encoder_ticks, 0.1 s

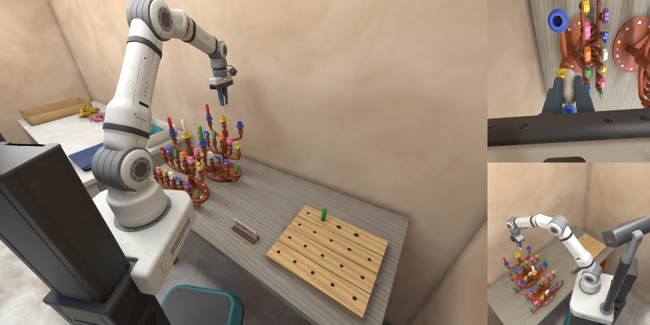R joints 11 31 81 0 67 107, 648 -111 366, 1 0 -100, -89 46 -1, 15. Torso joints 594. Base. Camera -350 -426 667, 82 20 -53, 19 -98 -8
2169,2406,2974,2047,2807,3264,15,594,0,0,2048

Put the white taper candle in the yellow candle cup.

2145,2431,2927,2049,2828,3287,0,594,0,0,2048
